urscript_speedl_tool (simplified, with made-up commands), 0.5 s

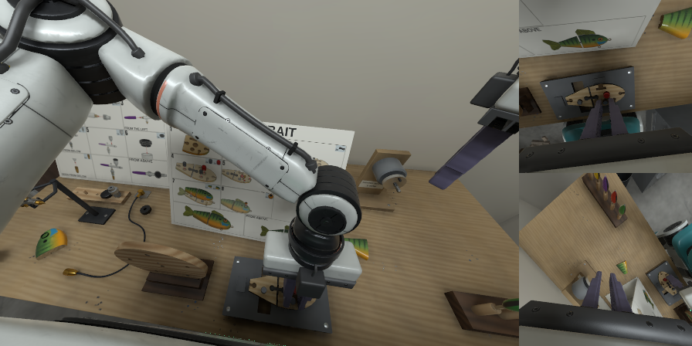R 333 229 211, 0 100 -1, -80 0 -60, 19. L 67 412 57, -3 98 -22, 99 0 -14, 16. Base. Head 7 46. Camera 457, 0 72 69, 100 0 0

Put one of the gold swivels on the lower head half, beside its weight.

right: speedl(in_tool([0.000, 0.000, 0.000, 0.00, 0.00, 0.00]), a=5)
right: rq_move(217)
left: speedl(in_tool([0.023, -0.018, -0.107, -0.01, 0.00, -0.01]), a=5)
left: rq_move(223)
set_base([0.000, 0.000, 0.000])
set_head([0.00, 0.00])
